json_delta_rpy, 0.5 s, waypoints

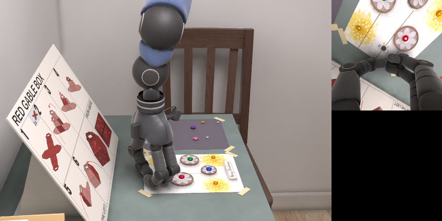R 707 -507 807, -1 0 -100, 9 100 0, 0, tips 0 -13 159, 15 10 160, -15 8 159. Base. Camera 1353 211 1426, -63 -66 -42, -73 69 1

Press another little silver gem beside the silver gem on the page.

{"arm": {"position": {"x": 0.5, "y": 0.0, "z": -2.1}, "rotation": {"roll": 0.0, "pitch": -0.3, "yaw": 0.0}, "thumb": {"thumb_x": 0.0, "thumb_y": 1.0, "thumb_z": 0.0}, "index": {"index_x": 0.0, "index_y": -1.0, "index_z": 0.0}, "middle": {"middle_x": 0.0, "middle_y": -0.6, "middle_z": 0.2}}, "base": {"forward": -0.1, "left": -0.1, "turn_left": 0.0}}
